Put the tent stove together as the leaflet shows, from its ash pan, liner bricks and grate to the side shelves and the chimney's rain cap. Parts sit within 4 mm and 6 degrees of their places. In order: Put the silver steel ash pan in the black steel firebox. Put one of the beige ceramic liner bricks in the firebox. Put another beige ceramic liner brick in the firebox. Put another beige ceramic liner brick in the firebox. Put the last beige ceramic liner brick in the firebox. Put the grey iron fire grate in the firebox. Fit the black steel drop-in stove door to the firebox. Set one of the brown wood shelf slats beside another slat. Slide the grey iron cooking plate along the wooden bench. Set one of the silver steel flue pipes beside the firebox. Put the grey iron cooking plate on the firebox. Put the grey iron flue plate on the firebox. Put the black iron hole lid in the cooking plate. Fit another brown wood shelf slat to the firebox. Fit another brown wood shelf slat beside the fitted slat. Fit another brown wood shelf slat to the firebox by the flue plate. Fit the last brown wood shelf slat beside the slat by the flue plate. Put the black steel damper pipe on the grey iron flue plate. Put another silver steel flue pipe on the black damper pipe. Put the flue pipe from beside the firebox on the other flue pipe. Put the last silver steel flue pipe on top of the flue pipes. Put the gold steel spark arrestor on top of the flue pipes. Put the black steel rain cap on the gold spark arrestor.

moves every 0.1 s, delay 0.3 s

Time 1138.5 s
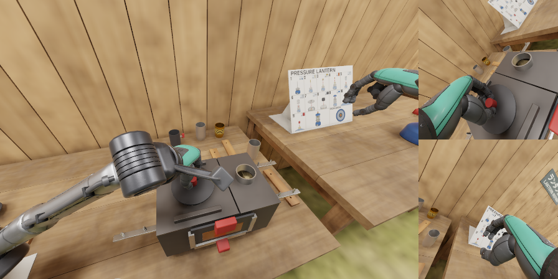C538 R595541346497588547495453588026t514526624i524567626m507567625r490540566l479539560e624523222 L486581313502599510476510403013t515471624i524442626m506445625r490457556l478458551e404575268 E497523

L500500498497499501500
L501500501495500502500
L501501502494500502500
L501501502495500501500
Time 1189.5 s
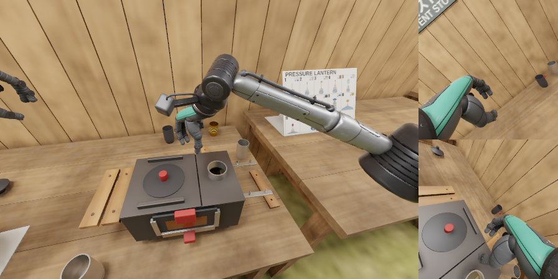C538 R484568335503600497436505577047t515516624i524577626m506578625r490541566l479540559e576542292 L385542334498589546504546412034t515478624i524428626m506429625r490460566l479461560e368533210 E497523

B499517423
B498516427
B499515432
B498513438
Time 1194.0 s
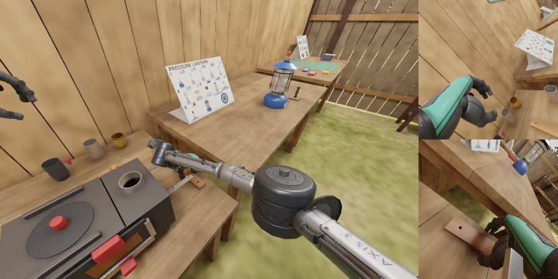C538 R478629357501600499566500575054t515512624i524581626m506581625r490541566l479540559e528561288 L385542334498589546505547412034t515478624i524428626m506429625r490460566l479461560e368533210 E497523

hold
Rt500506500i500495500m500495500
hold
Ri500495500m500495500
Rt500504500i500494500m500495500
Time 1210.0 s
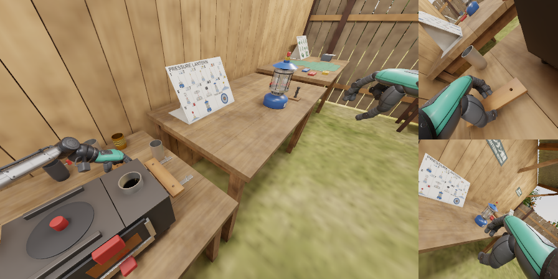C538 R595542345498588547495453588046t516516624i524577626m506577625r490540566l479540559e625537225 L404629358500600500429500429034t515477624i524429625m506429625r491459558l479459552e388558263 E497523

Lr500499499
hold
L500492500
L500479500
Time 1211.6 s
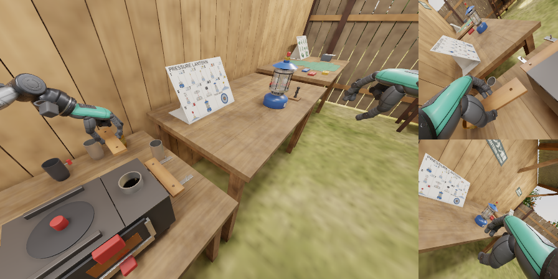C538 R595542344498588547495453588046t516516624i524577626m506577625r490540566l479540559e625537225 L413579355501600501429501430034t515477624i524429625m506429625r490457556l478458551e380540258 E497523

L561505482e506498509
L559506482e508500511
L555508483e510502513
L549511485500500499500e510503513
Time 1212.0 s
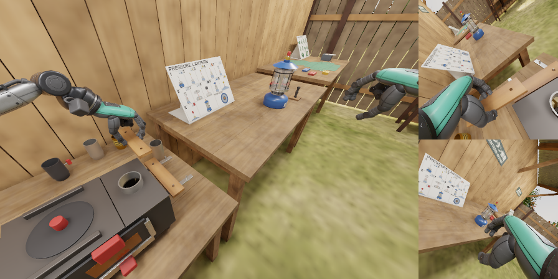C538 R595541344498588547495453588046t516516624i524577626m506577625r490540566l479540559e625537225 L437576348500600501429501430034t515477624i524429625m506429625r490457556l478458551e380539259 E497523

L539516488e510505512
L528520491e507507508
L516518494e504506504
L507509497
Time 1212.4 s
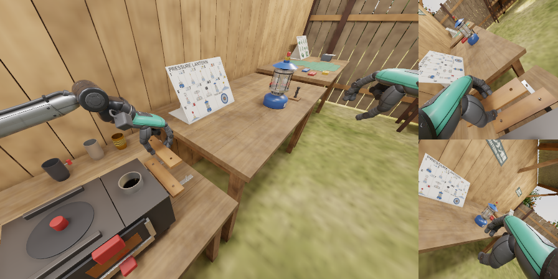C538 R595542345498588547495453588046t516516624i524577626m506577625r490540566l479540559e625537225 L460580341501600501429501430034t515477624i524429625m506429625r490457556l478458551e384539264 E497523

hold
hold
hold
L500501500
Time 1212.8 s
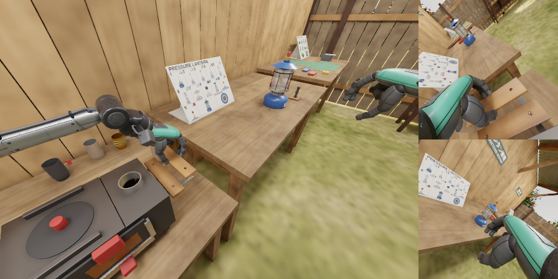C538 R595542344498588547495453588046t516516624i524577626m506577625r490540566l479540559e625537225 L468586339501600501429501430034t515477624i524429625m506429625r490457556l478458551e386541266 E497523

L500503500499501500500
L500505499499501501500
L500506499499500501500
L500506498499500501500
L500505498498501501500
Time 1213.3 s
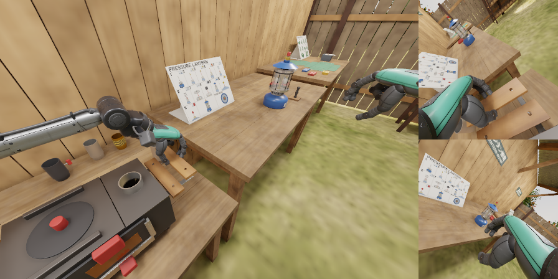C538 R595542345498588547495453588046t516516624i524577626m506577625r490540566l479540559e625537225 L468587339501600500428501430034t515477624i524429625m506429625r490457556l478458551e386542266 E497523

L500505498498501502500
L501505500
L501505500
L501503501
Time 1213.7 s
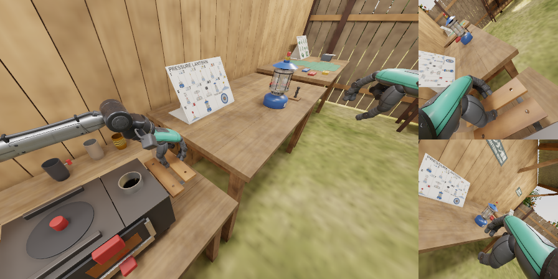C538 R595542345498588547495453588046t516516624i524577626m506577625r490540566l479540559e625537225 L468590338499600498428498431034t515477624i524429625m506429625r490457556l478458551e387542267 E497523

hold
L500500501
L499500501
L498500500
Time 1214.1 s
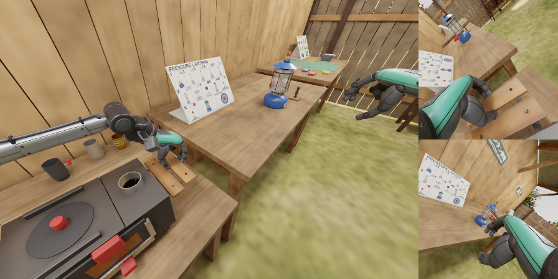C538 R595542345498588547495453588046t516516624i524577626m506577625r490540566l479540559e625537225 L468592338498600497428497431034t515477624i524429625m506429625r490457556l478458551e388543268 E497523

L498500499
L498501498
L499501497
L500501497i497521494
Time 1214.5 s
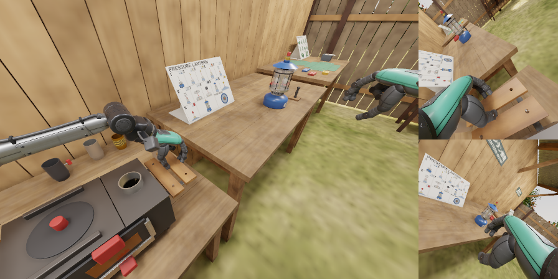C538 R595542345498588547495453588046t516516624i524577626m506577625r490540566l479540559e625537225 L468592338498600497428497431034t516477624i524429625m506429625r490457556l478458551e388543268 E497523

L502501497
L502502498500500500500
L502501500
L501501501
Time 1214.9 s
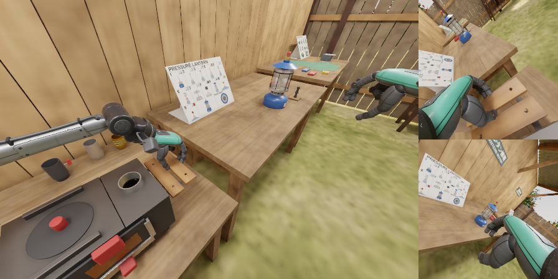C538 R595542344498588547495453588046t516516624i524577626m506577625r490540566l479540559e625537224 L468592338499600498428497431034t516477624i524428625m506428625r490457556l478458551e387543267 E497523

L501500502
L500501501
L499501499
L498501499
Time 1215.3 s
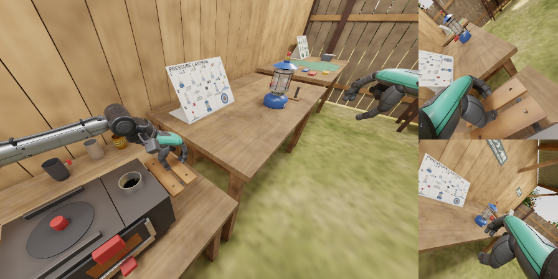C538 R595542345498588547495453588046t516516624i524577626m506577625r490540566l479540559e625537225 L469593338499600498428497431034t515477624i524429625m506429625r490457556l478458551e388543267 E497523

hold
hold
Lt503469489i498517495m500515495
Lt501487498i499507499m500506499
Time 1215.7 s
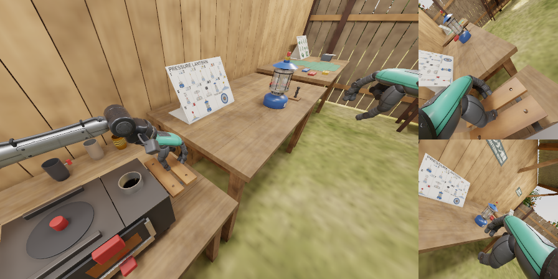C538 R595542345498588547495453588046t516516624i524577626m506577625r490540566l479540559e625537225 L468593338499600498428497431034t516477624i524429625m506429625r490457556l478458551e387544267 E497523

Lt500501500i500499500m499500500
Li500499500m500499500
Lt500502500i500499500m500499500
Lt500503500i500499500m500499499
Lt500507500i500496500m500496499r500500501l500500501
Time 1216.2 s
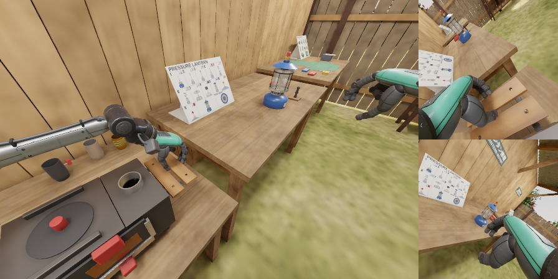C538 R595542345498588547495453588046t516516624i524577626m506577625r490540566l479540559e625537225 L468593338499600498428497431036t516478624i524427626m506427626r490457556l478458551e387544267 E497523

Lt499509500i500495499m500494499r500501502
L500501499t499510500m500496500r500502506l501502505
Lt499505500i499500500m501500500r500501504l500501504
Lt500500501i500502500m500502500
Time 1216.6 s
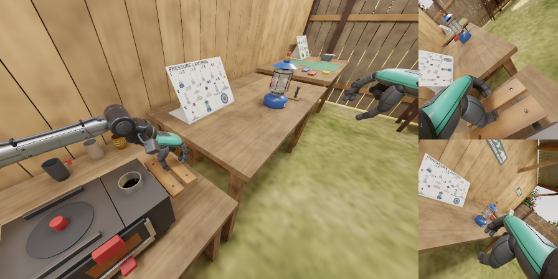C538 R595542345498588547495453588046t516516624i524577626m506577625r490540566l479540559e625537225 L468593338499600498428497431040t516479624i524423626m506423625r490458557l478458552e387544267 E497523

L500500500r500500502l500500502
Lt500499500
Lt500498500r500500502l500500502
Lr500500502
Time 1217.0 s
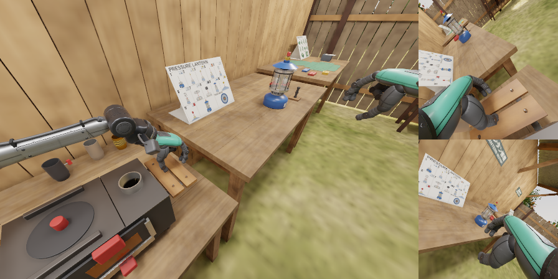C538 R595542345498588547495453588046t516516624i524577626m506577625r490540566l479540559e625537225 L468593338498600498428497431048t515486624i524422625m506422625r490459561l478460556e387544267 E497523

Lr500500502l500500501 E502500
Lt500498500r500500502 E517508
Lt500497500 E545522
Ll501501501 E577539
Lr500501501 E598549
E597548
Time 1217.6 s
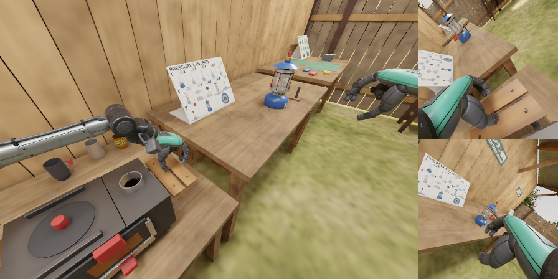C538 R597541343498588547496453588046t516516624i524577626m506577625r490540566l479540559e625537223 L469593338498600497427497431048t515485625i524423625m506422625r490459565l478460558e388544269 E498523

Lt500497499 E574536
Lt500496499
hold
hold
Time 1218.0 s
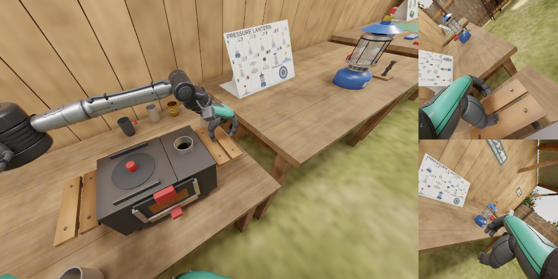C547 R629538306514588545525453584046t516516624i524577626m506577625r490540566l479540559e617533183 L507590343497600498409497459047t515485625i524423625m506422625r490460566l479461559e407540303 E517533

Lt500498500
hold
hold
L500500500t500499500
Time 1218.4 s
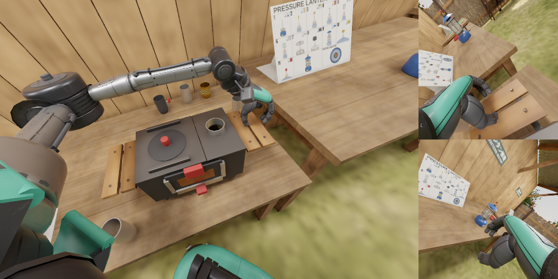C550 R639537287520588543537453580046t516516624i524577626m506577625r490540566l479540559e609532167 L523589341497600499404497472045t515483624i524423625m506422625r490460566l479461559e419539316 E526537

L500497500
L500492500t500500501
L500485500
L500479500t500502500
L499473499
L498470500e500486501
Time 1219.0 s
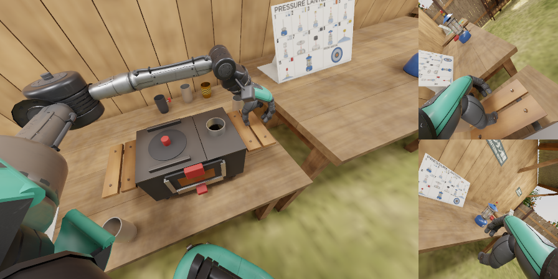C550 R639537287520588543537453580046t516516624i524577626m506577625r490540566l479540559e609532167 L524587341497600499404497472044t515482624i524423625m506422625r490460566l479461559e419539316 E526537

L490473506500496500500
L481478514500492500500
L468487523500488500500
L459495529500485500500
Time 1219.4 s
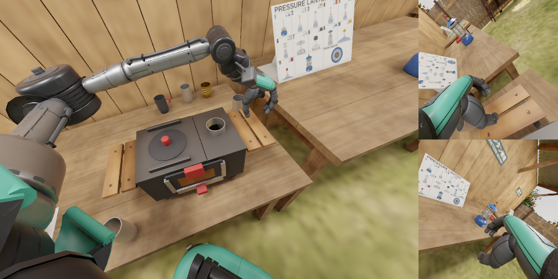C550 R639537287520588543537453580046t516516624i524577626m506577625r490540566l479540559e609532167 L523577341498600499404497472046t515484624i524423625m506422625r490460566l479461559e419535316 E526537

L453503534500482500500
L451507536500481500500
L450510536500481500500e473499483
L450511536500481500500e477498484
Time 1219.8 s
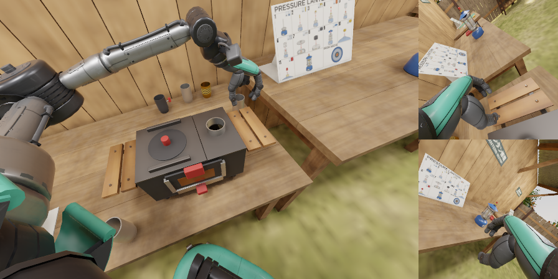C550 R639537287520588543537453580046t516516624i524577626m506577625r490540566l479540559e609532167 L512571349498600499409498458046t515484624i524423625m506422625r490460566l479461559e411533313 E526537

Re500502499 L450510536501481500500
L450511536501481500500
L450512536500481500500
L451510536500481500500e490498491
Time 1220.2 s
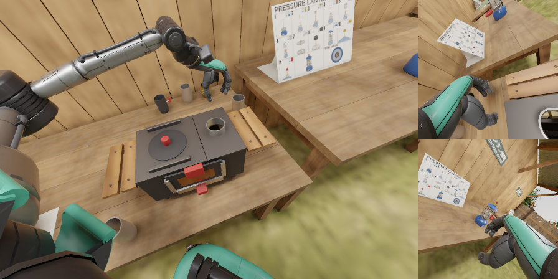C550 R639537287520588543537453580046t516516624i524577626m506577625r490540566l479540559e609532167 L492575364499600498424498435046t515484624i524423625m506422625r490460566l479461559e400533307 E526537

L450510536501481501500
L450509536501481500500
L450512536501481500500
L450511536501481500500
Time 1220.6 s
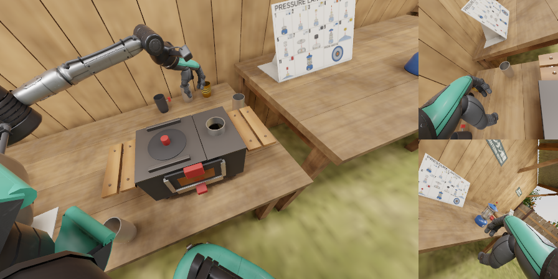C550 R639536287520588543537453580046t516516624i524577626m506577625r490540566l479540559e609532167 L471579378500600498444498417046t515484624i524423625m506422625r490460566l479461559e395533302 E526537

L451511536501481501500
L451510536501481501500
L452511535501481500500e511501510
L454513534501482500500
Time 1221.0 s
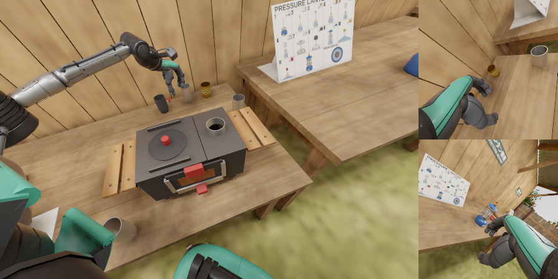C550 R639537287520588543537453580046t516516624i524577626m506577625r490540566l479540559e609532167 L450584393500600499468499405046t515484624i524423625m506422625r490460566l479461559e394534301 E526537

L459515531501484500500
L465519525501486501500
L475521519501489501500
L484521513501492501500
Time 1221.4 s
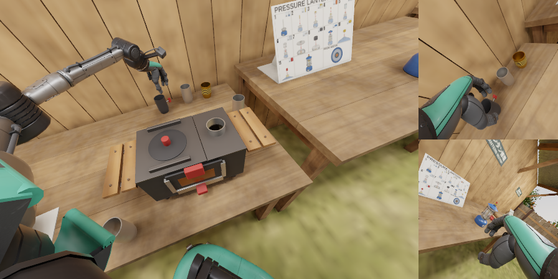C550 R639537287520588543537453580046t516516624i524577626m506577625r490540566l479540559e609532167 L431589408501600499494499400046t515484624i524423625m506422625r490460566l479461559e398536305 E526537

L493515507
hold
hold
L501499499500500500500
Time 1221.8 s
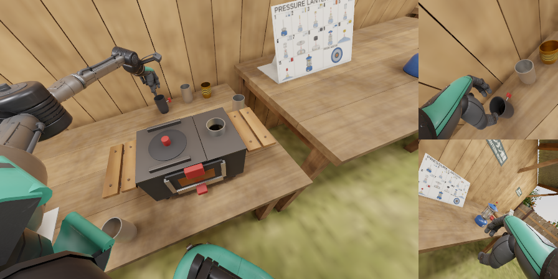C550 R639537287520588543537453580046t516516624i524577626m506577625r490540566l479540559e609532167 L419597416500600500511500401046t515484624i524423625m506422625r490460566l479461559e405539309 E526537

hold
L500501500t500503500i500496500m500497500
L499511501t500509500i500491500m500491500
L499522500500501500500t500511500i500489500m500489500
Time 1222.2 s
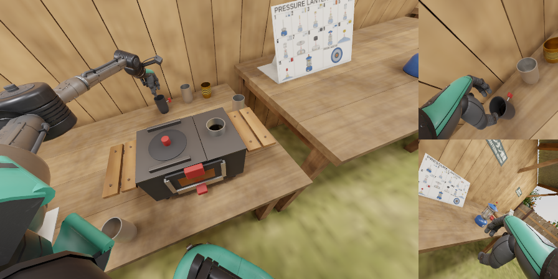C550 R639537287520588543537453580046t516516624i524577626m506577625r490540566l479540559e609532167 L418599417500600500512500401046t515484624i524423625m506422625r490460566l479461559e405539310 E526537

L500530500
L500530500
L500524500
L500516500
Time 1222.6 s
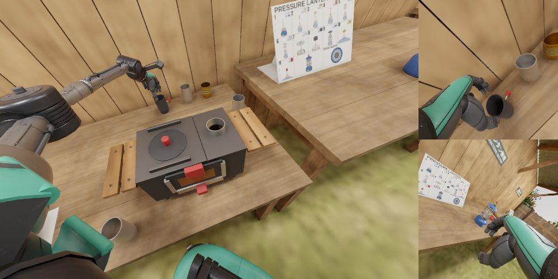C550 R639537287520588543537453580046t516516624i524577626m506577625r490540566l479540559e609532167 L418605417500600500511500401065t515493624i524413625m506413625r490460566l479461559e407541310 E526537

L500508500
hold
hold
hold
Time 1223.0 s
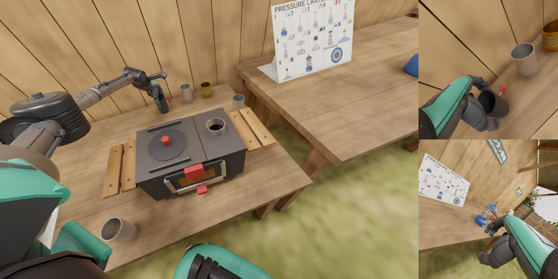C550 R639537287520588543537453580046t516516624i524577626m506577625r490540566l479540559e609532167 L418614417500600500511500401069t515495624i524411625m506411625r490460566l479461559e409545311 E526537

hold
Lt500496500i500504500m500503500
Lt500494500i500506500m500505500
Lt500494500i500507500m500505500
Lt500495500i500506500m500505500
Lt500500501i500506500m500505500
Lt500501500i500505500m500505500
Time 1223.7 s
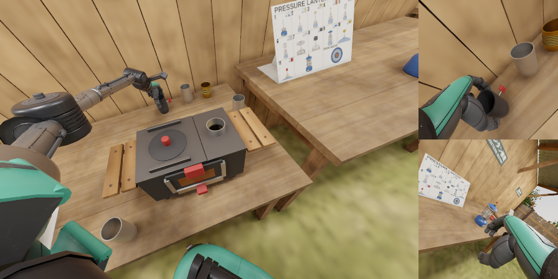C550 R639537287520588543537453580046t516516624i524577626m506577625r490540566l479540559e609532167 L418614417500600500511500401063t515492624i524415625m506414625r490460566l479461559e410546311 E526537

Li500505500m500505500
Li500500501m500505500
Li500499500m500504500
Lm500504500
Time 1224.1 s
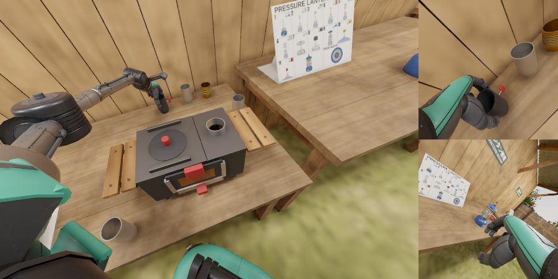C550 R639537287520588543537453580046t516516624i524577626m506577625r490540566l479540559e609532167 L418614417500600500511500401054t515490625i524422625m506420625r490460566l479461559e410546311 E526537

Lt500498500i500501500m501500500
Lt501483499i499508499m500506499r500499498l500500499
Lt502468495i498515498m500513496r500500497l500500497
Lt503459489i498520495m499519493r500500497
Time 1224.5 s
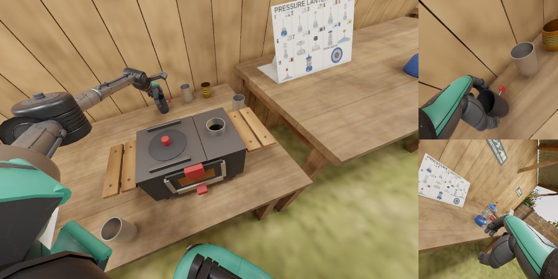C550 R639537287520588543537453580046t516516624i524577626m506577625r490540566l479540559e609532167 L418614417500600500511500401053t515491624i524422625m506425625r490460566l479461559e410546311 E526537

Lr500500497l501499497
Lt503460489i498523495m500521493r500500497
Lm500521493r500500497l501499498
L500499500t503460488r500500497l500500498
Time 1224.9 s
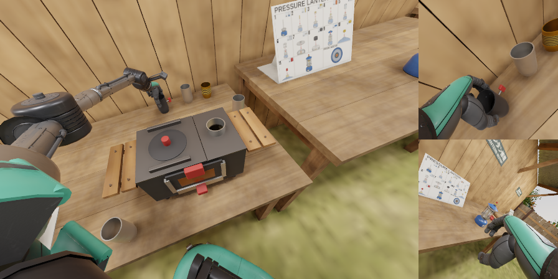C550 R639537287520588543537453580046t516516624i524577626m506577625r490540566l479540559e609532167 L418614417500600500511500401047t515487624i524424625m506425625r490460564l479461557e410546311 E526537

L500499500
Lr500499497l500500498
hold
L500496500
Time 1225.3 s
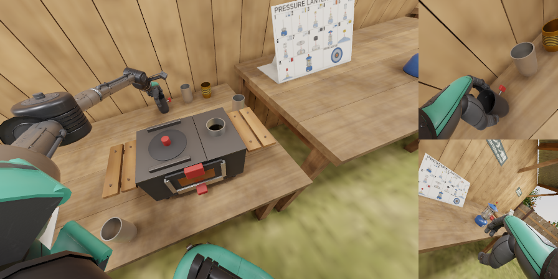C550 R639537287520588543537453580046t516516624i524577626m506577625r490540566l479540559e609532167 L418614417500600500511500401047t515487625i524425626m506426625r490460560l479460554e410546311 E526537

L500492500t504459488r499499498l500499499
L500485500
L500481499e494489499
L499485499r500498499l500499499
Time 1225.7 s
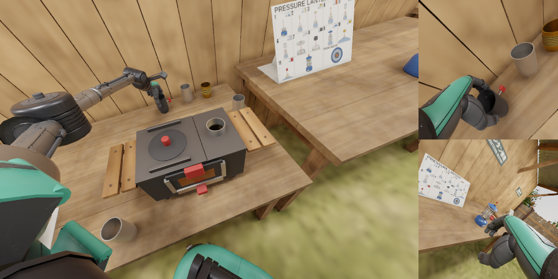C550 R639537287520588543537453580046t516516624i524577626m506577625r490540566l479540559e609532167 L418613417500600500511500401047t515487625i524425626m506426625r490459557l479460552e410545311 E526537

L499493499
hold
hold
hold
